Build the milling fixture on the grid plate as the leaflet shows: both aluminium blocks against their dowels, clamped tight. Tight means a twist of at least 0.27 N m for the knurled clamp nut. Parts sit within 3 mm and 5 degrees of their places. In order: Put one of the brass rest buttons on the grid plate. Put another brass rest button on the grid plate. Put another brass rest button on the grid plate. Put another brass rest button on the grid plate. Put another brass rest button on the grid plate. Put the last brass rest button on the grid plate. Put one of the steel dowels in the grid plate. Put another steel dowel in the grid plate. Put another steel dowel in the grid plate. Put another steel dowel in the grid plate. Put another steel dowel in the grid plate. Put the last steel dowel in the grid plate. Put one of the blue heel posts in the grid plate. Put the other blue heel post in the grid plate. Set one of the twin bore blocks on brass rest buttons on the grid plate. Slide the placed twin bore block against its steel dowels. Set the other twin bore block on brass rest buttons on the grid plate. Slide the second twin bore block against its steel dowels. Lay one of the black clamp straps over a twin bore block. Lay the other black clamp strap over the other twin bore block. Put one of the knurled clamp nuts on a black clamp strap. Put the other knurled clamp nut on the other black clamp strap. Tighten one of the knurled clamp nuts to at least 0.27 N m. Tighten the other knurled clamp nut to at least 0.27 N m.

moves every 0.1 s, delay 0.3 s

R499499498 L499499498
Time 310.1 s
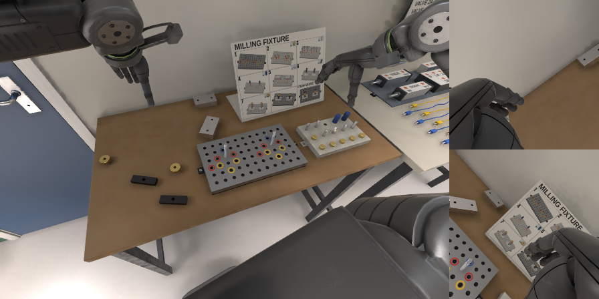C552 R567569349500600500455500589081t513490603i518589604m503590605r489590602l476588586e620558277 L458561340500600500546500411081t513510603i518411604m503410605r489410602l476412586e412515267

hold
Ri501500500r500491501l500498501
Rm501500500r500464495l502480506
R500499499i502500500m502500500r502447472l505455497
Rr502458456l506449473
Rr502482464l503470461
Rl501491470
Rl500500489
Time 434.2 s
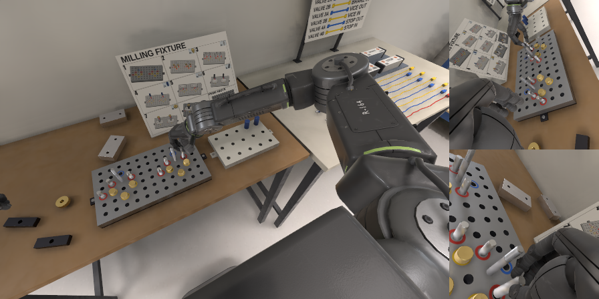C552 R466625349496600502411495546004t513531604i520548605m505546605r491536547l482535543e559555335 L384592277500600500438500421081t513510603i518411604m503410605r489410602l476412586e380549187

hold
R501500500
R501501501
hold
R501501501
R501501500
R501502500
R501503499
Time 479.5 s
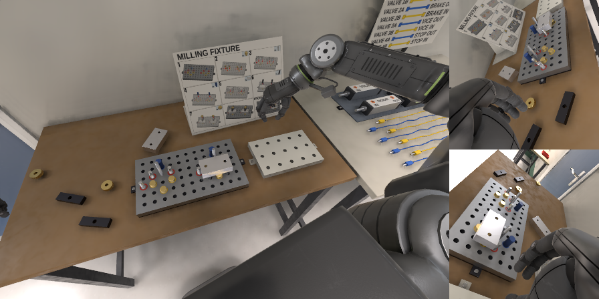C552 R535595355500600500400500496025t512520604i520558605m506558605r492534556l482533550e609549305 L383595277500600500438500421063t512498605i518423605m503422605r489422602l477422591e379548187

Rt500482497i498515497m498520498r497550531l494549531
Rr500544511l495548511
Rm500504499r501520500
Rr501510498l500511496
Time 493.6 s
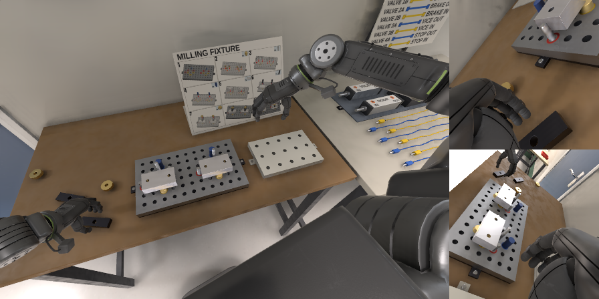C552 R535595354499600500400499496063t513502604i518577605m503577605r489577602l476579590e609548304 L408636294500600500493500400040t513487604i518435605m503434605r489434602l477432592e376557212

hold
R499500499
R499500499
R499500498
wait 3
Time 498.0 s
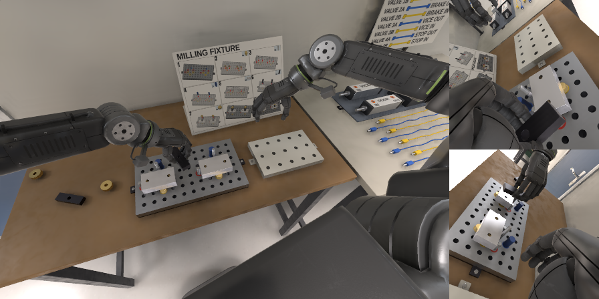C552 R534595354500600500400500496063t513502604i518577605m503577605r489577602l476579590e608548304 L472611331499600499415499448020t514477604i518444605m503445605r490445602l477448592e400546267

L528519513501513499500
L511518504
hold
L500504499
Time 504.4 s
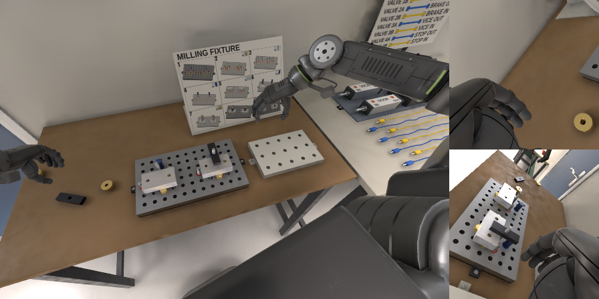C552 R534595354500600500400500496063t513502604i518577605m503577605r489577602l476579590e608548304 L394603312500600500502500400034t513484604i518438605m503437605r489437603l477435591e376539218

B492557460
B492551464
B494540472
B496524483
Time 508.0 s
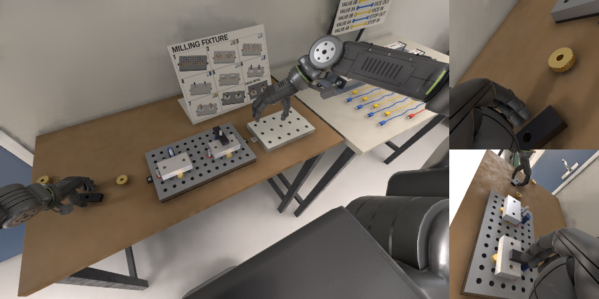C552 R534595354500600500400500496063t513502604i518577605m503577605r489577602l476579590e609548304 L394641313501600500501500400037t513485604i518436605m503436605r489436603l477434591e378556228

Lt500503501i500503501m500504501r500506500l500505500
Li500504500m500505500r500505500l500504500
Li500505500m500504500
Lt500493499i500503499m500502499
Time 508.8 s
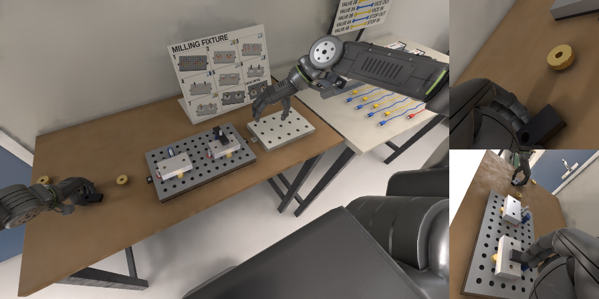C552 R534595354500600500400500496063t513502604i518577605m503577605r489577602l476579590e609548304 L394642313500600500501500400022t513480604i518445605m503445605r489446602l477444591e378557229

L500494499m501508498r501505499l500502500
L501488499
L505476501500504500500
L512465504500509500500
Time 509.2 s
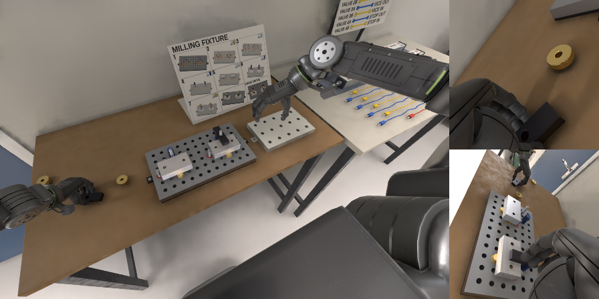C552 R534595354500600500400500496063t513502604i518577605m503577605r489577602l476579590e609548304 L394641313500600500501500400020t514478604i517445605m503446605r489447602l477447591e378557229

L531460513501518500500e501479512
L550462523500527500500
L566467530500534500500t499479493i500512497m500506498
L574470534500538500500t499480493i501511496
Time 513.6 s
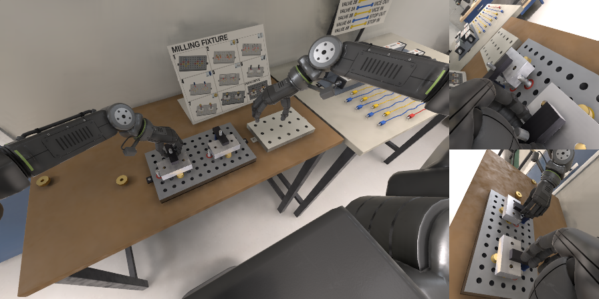C552 R534596354500600500400500496063t513502604i518577605m503577605r489577602l476579590e608548304 L458625344500600499408500462020t513478604i519446605m503446605r490447603l477448591e406562272

L499501499t499480494i499510497
L499504498
Lt499481494i499509497
Lt498482495m500504498
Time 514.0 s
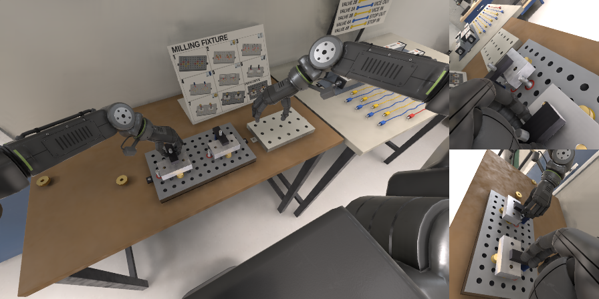C552 R534596354500600500400500496063t513502604i518577605m503577605r489577602l476579590e608548304 L458624344500600500408500462020t513479604i519446605m503446605r490447603l477448591e406561272

L500500499
hold
Lt499481494
hold
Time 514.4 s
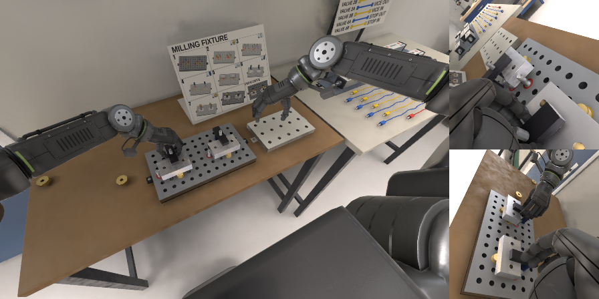C552 R534596354500600500400500496063t513502604i518577605m503577605r489577602l476579590e608548304 L458626344500600500408500462020t513479604i518446605m503446605r490447603l477448591e406562272

Ri500501500
Rt500497500i500504500m500502500r500494499l501499500
Rt500493500i501508500m501506500r500478493l502484503
Rt500490499i502509499m501510500r501462475l505462493
Rt500491499i502507499m502510500r502465459l506456471
Ri501504499r501482464l503475460
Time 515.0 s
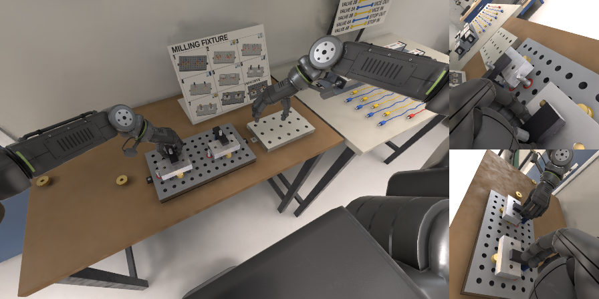C552 R534596354500600500400500496067t512500604i518580605m503579606r489573601l477577591e608548304 L458626344500600500408500462020t513479604i518446605m503446605r490447603l477448591e406562272

Rr500496482l501493471
Rr501500497l500501488
Rr501500498l500501496
Rl500501497 Lt499490498i500505499m500502500r500502499
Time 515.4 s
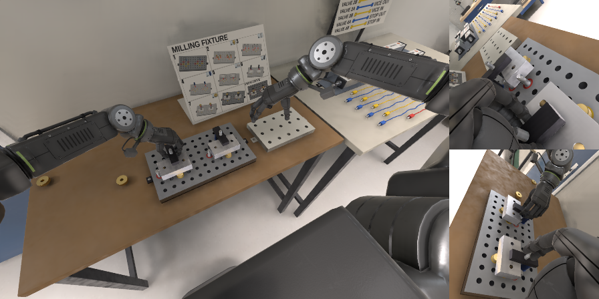C552 R534596354500600500400500496081t512490603i520589604m505589606r491534559l482531558e608548304 L458626344500600500408500462020t513479604i518446605m503446605r490447603l477448591e406562272

Lt500499500i500501500m500501500r500501500
Rr500500499 Lt500501500i500499500m500499500r500499500l500499500
Rr500500499 Lt500501500i500498500m500498500r500498500l500498500
R492501497t500505501i500491501m500494499 L499492498t500501500i500498500m500497500r500497500l500497500
R480504494500502500500t500511501i500485501m500489499 L499481498t500502500i500497500m500497500r500497500l500497500
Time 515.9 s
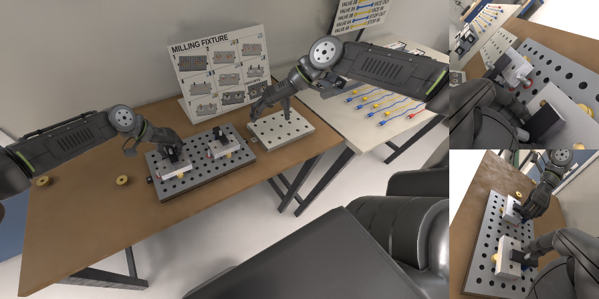C552 R534596354500600500400500496081t512489603i520589604m506590606r492534557l482533551e608548304 L458626344500600500408500462021t513479605i518445605m503446605r490447603l477448591e406562272

R462509490500503500500t500511501i500486501m500488500 L493471493500499500500t500505500i500494500m500494500r500491500l500490500
R445514486500505500500t500512500i500495500m500487500 L483467484500497500500t499503500l500490500
R432517483500505500500t500506500i500495500m500495500 L471469473500494500500r500495499e467475473
R425518481500506500500t500505500m500495500 L461472464500492500500e461475464
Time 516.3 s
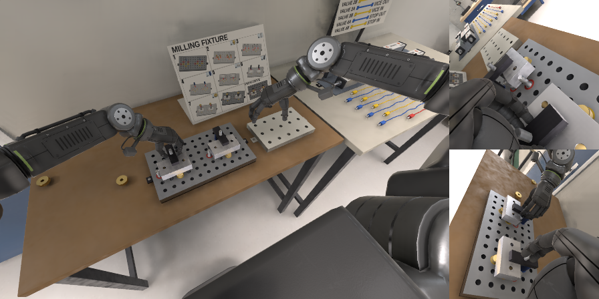C552 R532596354500600500400500497074t512495604i520580605m506584605r492534556l482533550e608547305 L458624344500600500408500462026t513482605i518443606m503443605r490444603l477445591e406561272

R422519480501506501500t500504500i500498500 L454477458500491500500t500499500e458477454
R421520480501507501500t501516499i500494500m500492499r500500498l500500498 L451482455500490500500
R421520480501507501500t500502500i500499500m500499500r499500500l501500500 L449485453500490500500
R421520480500506501500 L448486452499490500500
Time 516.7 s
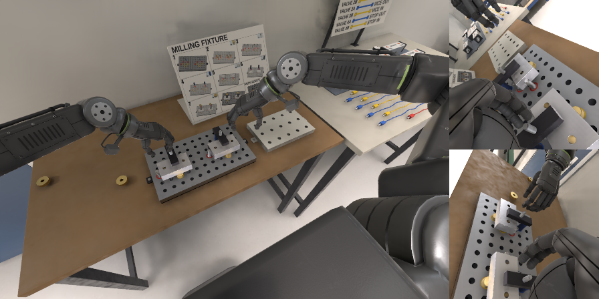C552 R516601350501600500400501501055t512505605i520572605m506573605r492534556l482533550e598543314 L452615339500600500409500458034t512485605i518438606m503438605r490437602l477436591e396554264

R420519480500506502500r500500501l500500501 L447486452499490499500e471492439
R420520480500506502500 L447486452499490499500e476492438
R420520480501506502500i500501500 L448486452499490500500
R421520480501507501500 L448487451499490500500
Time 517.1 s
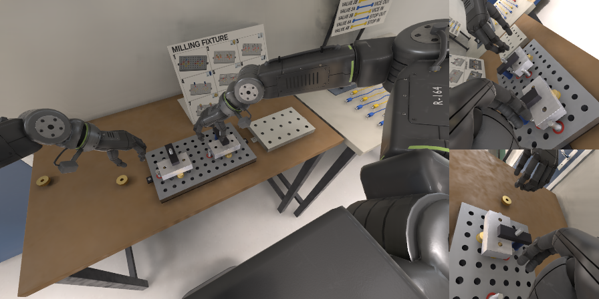C552 R489608344501600500400501510045t513511605i520569605m506570605r491534555l482533550e579538328 L435608323500600501415500447034t512484605i518437606m503438605r490437602l477435591e384549247

R421520480501507501500 L448487452499490500500
R421519481501507501500 L448487452499490500500
R421520481501507502500 L449487453499490500500
R421520482501507502500e421525486 L449487453499491500500
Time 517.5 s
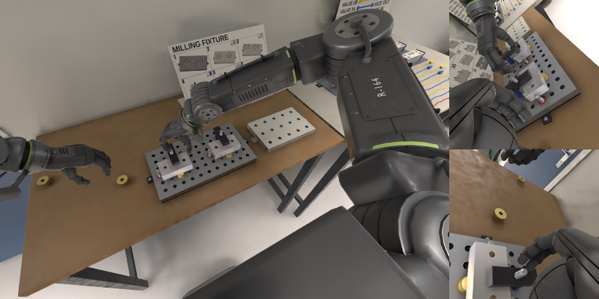C552 R464615339501600500401501516049t512509605i520570605m506571605r492534556l482533550e554539335 L419604308500600501422501438034t513484605i518437606m503438605r490437602l477435591e377547226

R425523482501507502500 L450487454499491500500
R430527483501506501500 L452487456499491500500
R444532486501506501500 L457488460499491500500
R463536491 L463490465499492500500
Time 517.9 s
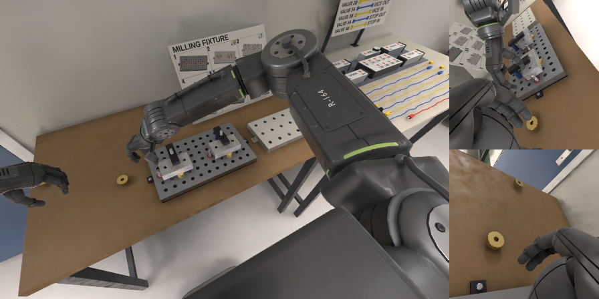C552 R438621333501600500403501523049t512509605i520570605m506571605r492534556l482533550e529547334 L402600294500600501429501430034t513484605i518437606m503438605r490437602l477435591e376548205

R481531495 L473493474
R493520499 L485495484
hold
hold
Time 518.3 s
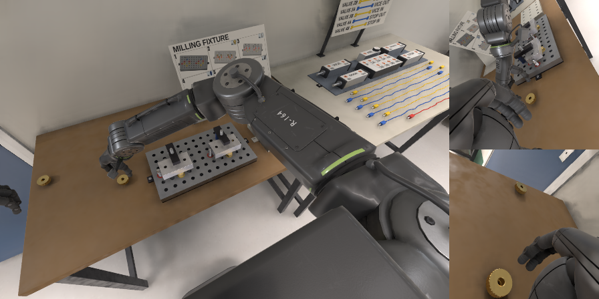C552 R419631329501600500404501529049t512509605i520570605m506571605r492534556l482533550e510556327 L388596281500600501436501423034t513484605i518437606m503438605r490437602l477435591e379549191

hold
hold
hold
hold
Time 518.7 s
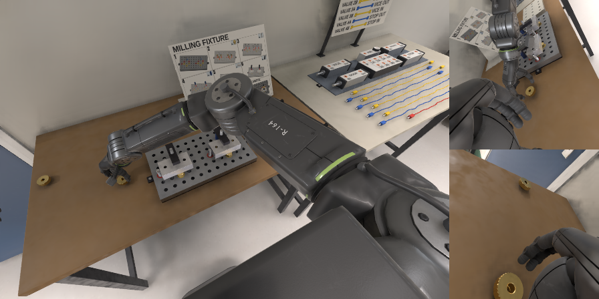C552 R416636328500600500405500530049t512509605i520570605m506571605r492534556l482533550e507560325 L383595277500600500438501422034t513484605i518437606m503438605r490437602l477435591e380550187

R502499499 L502499500
R503498499
hold
L502499500
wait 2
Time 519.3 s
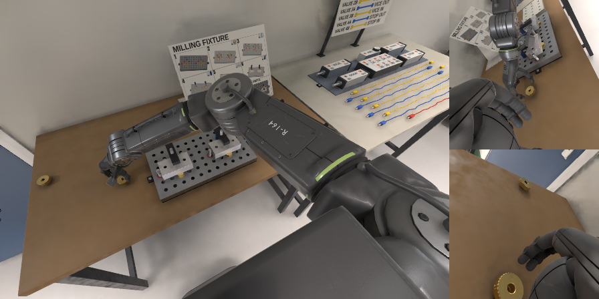C552 R417636328500600500405500530049t512509605i520570605m506571605r492534556l482533550e507560325 L383595277500600500438500422034t513484605i518437606m503438605r490437602l477435591e380550187

R502505500
R502511500499501500500
R502514500
R502512500t500503500i500497500m500497500e496506496
R502508500i500499500m500499500
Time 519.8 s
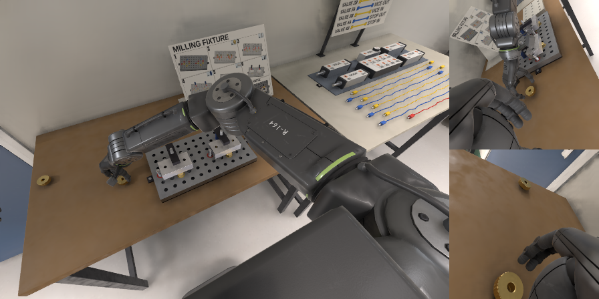C552 R417636328500600500405500530049t512509605i520570605m506571605r492534556l482533550e508560325 L383595277500600500438500422034t513484605i518437606m503438605r490437602l477435591e380549188

R502504499t501508500i500496500m500496500r500500498l500500499
Rt500504500i500496500m500496500r500500499l501500500
Rt500508500i500491500m500491500r500500501
Rt500504500i500495500m500490500r500500501
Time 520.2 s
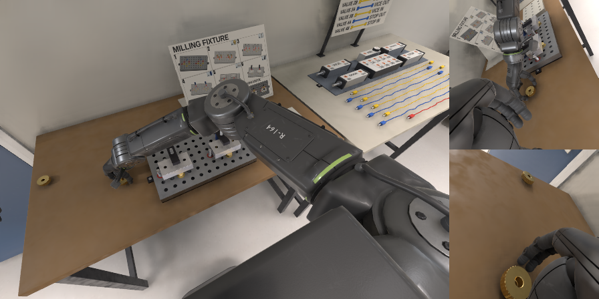C552 R417641329500600499405500531045t513511605i520569605m506569605r492534556l482533550e507563324 L383595277500600500438500422034t513484605i518437606m503438605r490437602l477435591e380550188

Rt500504500i500495500m500495500
Rt500501500i500499500m499500500
Rt500507498i500497499m500498499r500500499l500500499
Rt501513497i499494499m500495498r500500497l500500498
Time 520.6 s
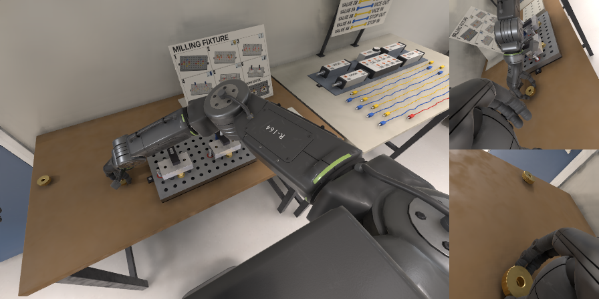C552 R417641328500600499405500531031t513518605i520561605m506560606r492534556l483533550e507563324 L383595277500600500438500422034t513484605i518437606m503438605r490437602l477435591e380549188

Rt501515496i499493498m500493497
R501495499t501511498i499494499m500495499r500500498l500500498
R502488499t501512498i500493499m500494499r500500498l501500498
R503475500r500500498
R508464501500499500500t501512497m500494498r500500498l500500498
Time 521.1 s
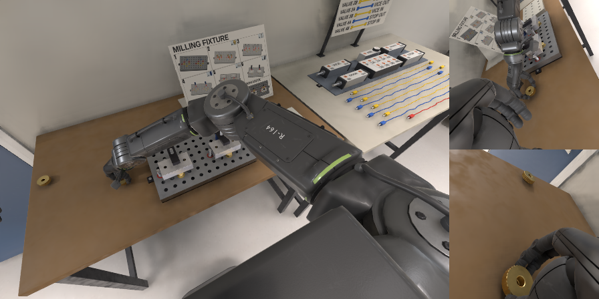C552 R417641328500600499405500531028t513520604i520561605m505560605r492534553l482533549e507563324 L383595277500600500438500422034t513484605i518437606m503438605r490437602l477435591e380550188

R522454504500497500500
R540452508500495500500t501514496i499492498m500493497r500500498l500500498e540462523
R559457512500494500500r500500498e558462525
R572466514500494500500l500501498e569467523
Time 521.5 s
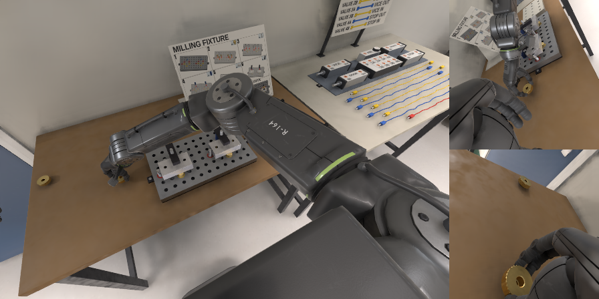C552 R417635328500600500405500531028t513519605i520560605m505560605r492534551l483533546e508559325 L383595277500600500438500422034t513484605i518437606m503438605r490437602l477435591e380550187

R579473515500494500500t501515496m499494498r500501498e575473518
R582477516499493500500e577475511
R583479516499493499500
R583479515499493499500
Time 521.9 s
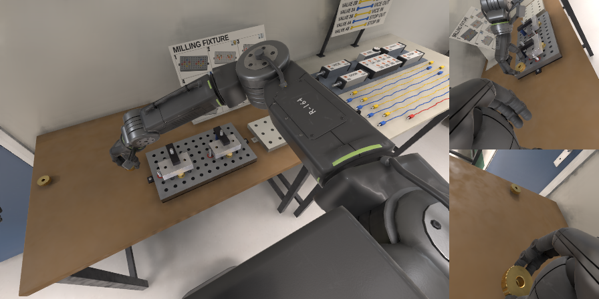C552 R432622332500600500403499526028t513519604i520560605m506559605r492533549l482533544e524548333 L383595277501600500438501422034t513484605i518437606m503438605r490437602l477435591e380550188

R583479515499494499500r499501500l500501499
R583480515499493499500e580489484
R583480516499493499500e578495478
R582480516500493499500e578500471
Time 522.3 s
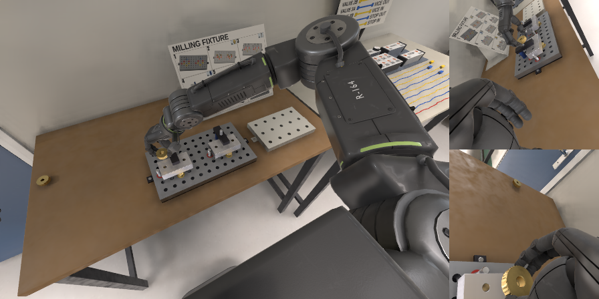C552 R458614337499600500402499518027t512519604i520560605m505559605r492534548l482534543e550540336 L383595277501600500438501422034t513484605i518437606m503438605r490437602l477435591e380549187

R582480516500493499500r500501499e574509466
R582480516500493499500e570515461
R582479516499493500500e564517457
R582479515499493500500e554517457 L501499499
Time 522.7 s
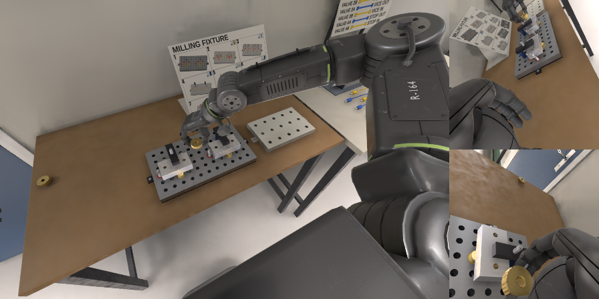C552 R480609342500600500401500512027t512519604i520560605m505559605r491535547l482535543e576538330 L383595277501600500438501422034t513484605i518437606m503438605r490437602l477435591e380549187

R580480515499493500500
R576481514499494499500
R564484512500495499500
R550488509500496499500
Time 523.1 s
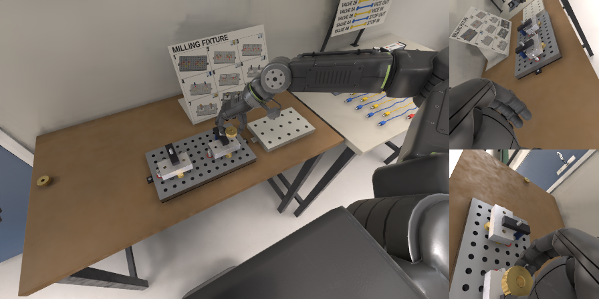C552 R509601348499600501400499504027t512519604i520560605m505559605r491536547l482535542e598543316 L383595277500600500438500422034t513484605i518437606m503438605r490437602l477435591e379550187

R532492505
hold
hold
R502499500
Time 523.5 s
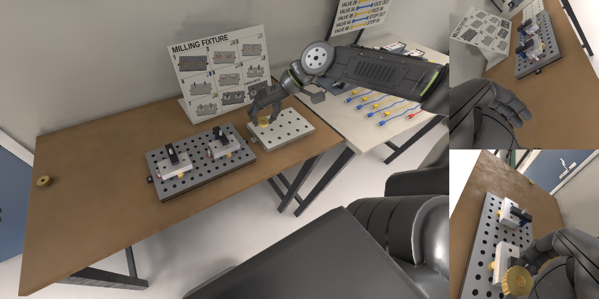C552 R531596353499600501400499498027t512519604i520560605m505559605r491536547l482535542e608548305 L383595277500600500438500422034t513484605i518437606m503438605r490437602l477435591e379550188

hold
Rt502515496i498492498
Lt500501500i500499500m500499500
Lt500506500i500492501m500495500r500505499l500501500
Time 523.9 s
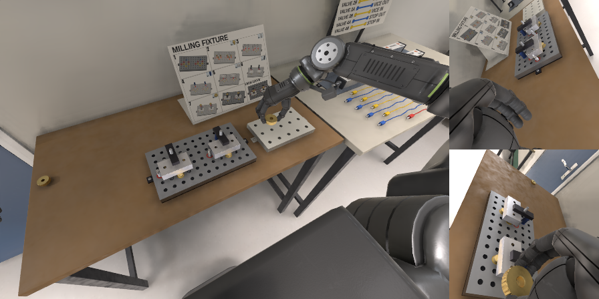C552 R535595354500600500400500497027t512519604i520560605m505559605r491536547l482535542e609549303 L383595277500600500438500422034t513484605i518437606m503438605r490437602l477435591e379550188

Lt500516501i501485501m501487501r500518490l502512497
Lt500522499i501479499m502479500r501527473l504526486
Lt500520498i502482498m502479500r502523461l505529469
Li501489498m501486499r501510467l503517465
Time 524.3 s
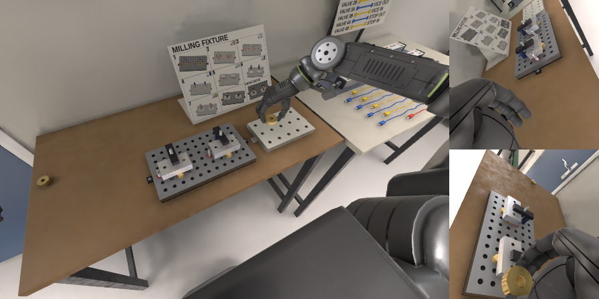C552 R535595354500600500400500497028t513519604i519560605m505559605r491536547l482535542e609549304 L383595277500600500438500422037t512485605i518435606m503436605r490438602l477436591e379550188

Ll501505478
hold
Ll501500498
L497503504500497500500t500491501i500505501m500505500r500500499l500500496
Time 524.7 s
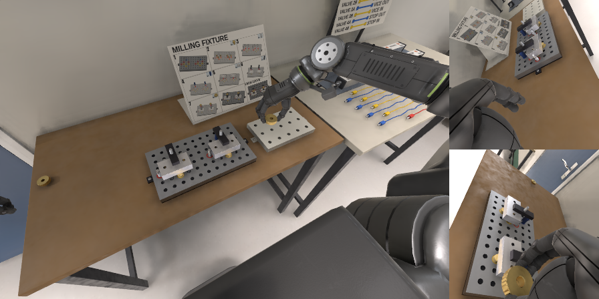C552 R535595354500600500400500497028t513519604i519560605m505559605r491536547l482535542e609549304 L383595277500600500438500422081t512510604i520411604m505412606r491467559l482468557e379550188

L491509514500492500500t500485501i500511501m500511500l500500497
L483518527500486500500t500485501i500513501m500512500
L476526539500481500500t500490500i500511500m500512500e492498533
Re499497501 L470533548500477501500i500504500m500505500e491498542
L466536553501474501500i500503500m500505500e491501549
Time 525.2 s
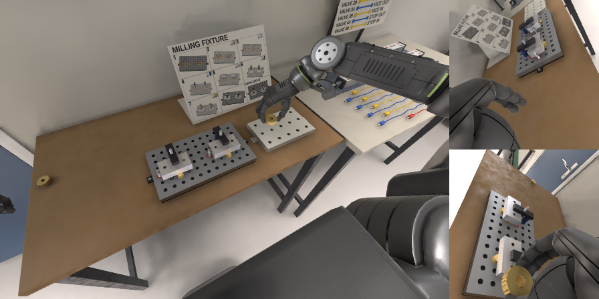C552 R535595354500600500400500497028t513519604i519560605m505559605r491536547l482535542e609549304 L382596278500600500440500420073t513502604i520417606m505416605r491467556l482467551e379550189

L464538556501472501500t500496500i500500499m500501500e494504553
L464538557501472501500t501489499i500504500m500504499r500500498l500500498e498506557
Rt500514497m501494499 L464538557501472502500t501500500i500502500m500502500r501500500l501500500e501509563
L464539557501472502500t500503500i500502500e506512566
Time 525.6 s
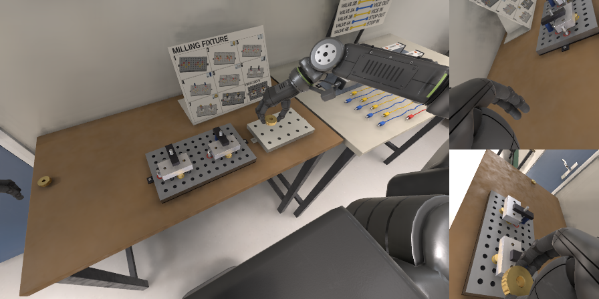C552 R535596354500600500400500497028t513519604i519560605m505559605r491536547l482535542e609549304 L373606292501600499460500408053t513492604i520427606m505427605r491467556l482467550e376550201

L465539556501472502500r500500501l500500501
L467539553501473502500
L473539544501476502500
L481538530502482502500t500501500
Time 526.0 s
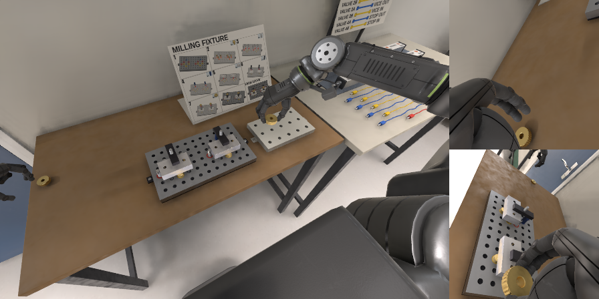C552 R535595354500600500400500497028t512519604i519560605m505559605r491536547l482535542e609549303 L363617308501600499485499401046t513488604i520430605m505430605r492467555l482467550e376552220

L490530516502488502500
L495519506
L498508501
Rt502515497
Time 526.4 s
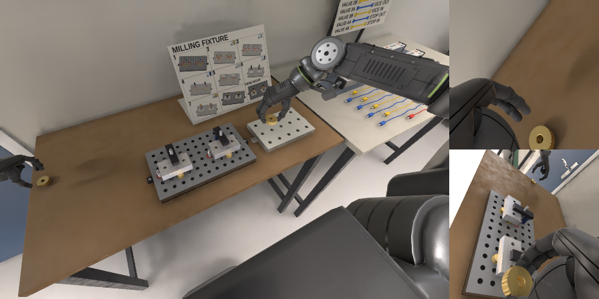C552 R535596353500600500400500497028t512519604i519560605m506559605r491536547l482535542e610549303 L352631325501600499516499401049t513491604i520430605m505430605r492467556l482467550e381560239

hold
L501499499500500500500
hold
hold
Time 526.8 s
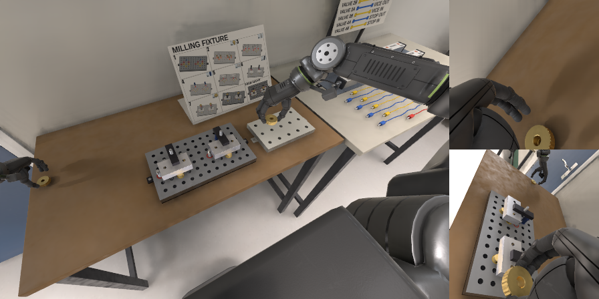C552 R535595353500600500400500497028t512519604i519560605m506559605r491536547l482535542e610549303 L351636327500600500521500402049t513491604i520430605m505430605r492467556l482467550e383563242

L500505497
L500510496
L500514497
L500512498t500497500i500503500m500503500
L500508498i500502500m500501500
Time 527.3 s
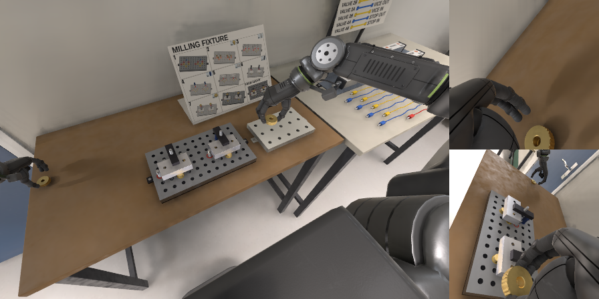C552 R535595353500600500400500497028t512519605i519560605m506559605r491536547l482535542e610549303 L351636327500600500521500402049t513491604i520430605m505430605r492467556l482467550e383563242

L500504498t500492500i500504500m500503499r500499498l501500498
L501501498500500500500t500496500i500504500m500505500r500499500l501500500
L501500499t500492500i500509500m500510500
Lt500496500i500505500m500510500r500500501
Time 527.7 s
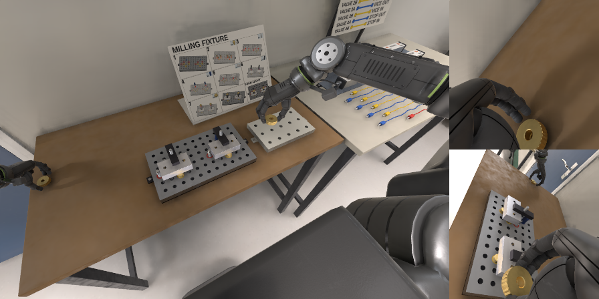C552 R535595353500600500400500497028t512519605i519560605m506559605r491536547l482535542e610549303 L351640327500600500521500402047t513490604i520431605m505431605r492467556l482467550e384566243

Lt500496500i500505500m500505500
Lt500499500i500501500m500501500
Lt500493499i500503500m500503499r500500499l500500499
Rt503515496m499493497 Lt501487497i499505499m500506498r500500497l500500498
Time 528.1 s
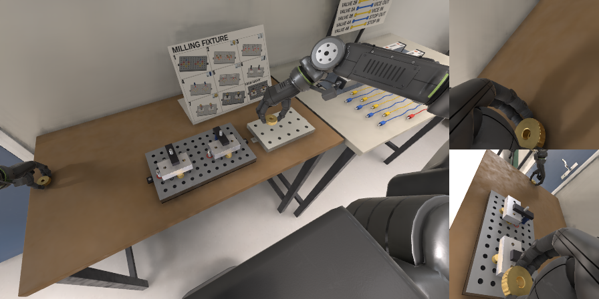C552 R535595353500600500400500497028t512519605i519560605m506559605r491536547l482535542e610549303 L351641327500600500521500402031t513483605i520439605m505439605r492466555l483467550e384566243

L500499498t501485496i499506498m500507497
L500495498t501484496i499507498m500509497r500500498l501500498
R499499499500499500500 L501488499t500485497r500500498l501500498
R494501501500498500500 L505476500500499500500t500490498i500505499m500507498r500500498e494480498
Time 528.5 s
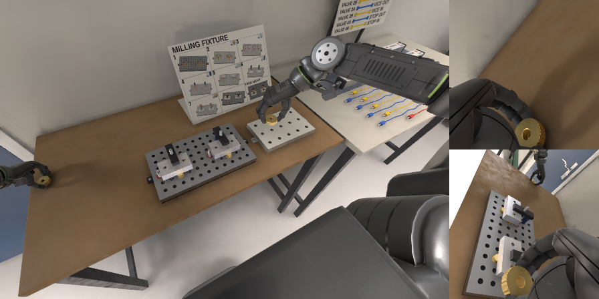C552 R535595353500600500400500497028t513519605i519560605m505559605r491536547l482535542e609549303 L351641327500600500521500402028t513481604i520441605m505440605r492466554l482467549e384566243

R489503502500496500500 L513467501500497500500r500500498l500500498
R484505504500495500500t500515496m500495498 L532465504500492500500r500500498l500500498
R481506505500494500500 L553470506500489499500t500487497i499506499r500500498e496458497
R477507506500493500500 L571475508500486499500t500486497m500508498r500500498l500500498
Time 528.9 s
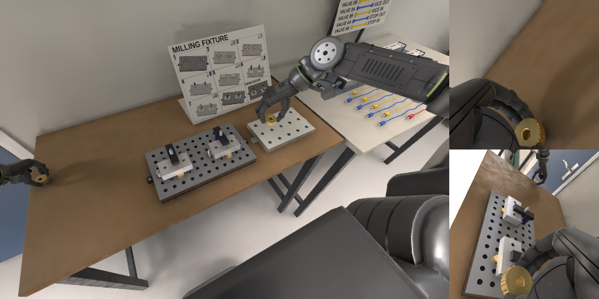C552 R534596354500600500400500496027t514519605i519560605m505559605r491536547l482535542e609549304 L351637327500600500522500402028t513481604i520442605m505440605r492466551l483467547e384564242

R473509507500492500500 L580479510500485500500t501485497m500509498r500499498l500499498e502479505
R469510508500491500500 L583480512500484500500e506490514
R468510509501491500500 L583480513501483500500t501485496e510494521
R466511510501490500500 L583481513501483500500i499507499r499499499l500499499e515494529
